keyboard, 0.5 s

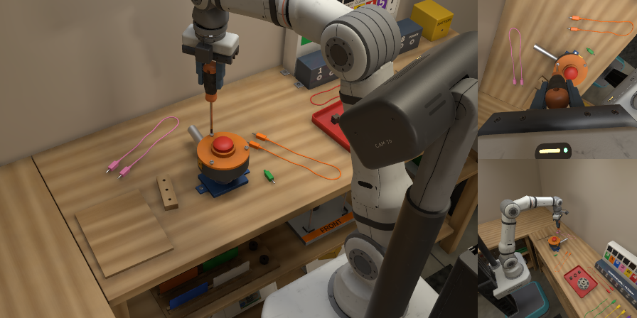R -43 794 1035, 0 100 1, 94 1 -35, 31. Base. Camera 1920, 2 71 71, 100 -2 0

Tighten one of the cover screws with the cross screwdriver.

> f7 e10 x10
